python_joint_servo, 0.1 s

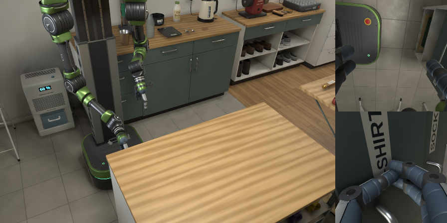R joints -29 -1 68 -120 -34 -53, 575 -62 710, 72 0 -70, -70 0 -72, 0, tips 0 2 141, 12 5 146, -12 5 146. L joints -28 -38 138 -21 -62 -148, 285 153 844, 5 0 -100, 100 -1 5, 99, tips 0 59 146, 12 -58 147, -12 -58 147. Torso joints 617. Base. Camera 1614 -377 1901, -69 37 -62, 46 89 2
right.servo_j([-0.507, -0.025, 1.189, -2.092, -0.595, -0.926])
right.gripper.move(0.000)
right.move_thumb(0.000, 0.002, 0.141)
right.move_index(0.012, 0.005, 0.146)
right.move_middle(-0.012, 0.005, 0.146)
left.servo_j([-0.497, -0.669, 2.412, -0.370, -1.084, -2.587])
left.gripper.move(0.099)
left.move_thumb(0.000, 0.059, 0.146)
left.move_index(0.012, -0.058, 0.147)
left.move_middle(-0.012, -0.058, 0.147)
torso.move(0.617)
base.move(0.000, 0.000, 0.000)

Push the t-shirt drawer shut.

right.servo_j([-0.492, 0.002, 1.156, -2.109, -0.588, -0.910])
right.move_thumb(0.000, 0.000, 0.142)
right.move_index(0.012, 0.002, 0.145)
right.move_middle(-0.012, 0.001, 0.145)
left.servo_j([-0.496, -0.667, 2.411, -0.368, -1.085, -2.589])
left.gripper.move(0.100)
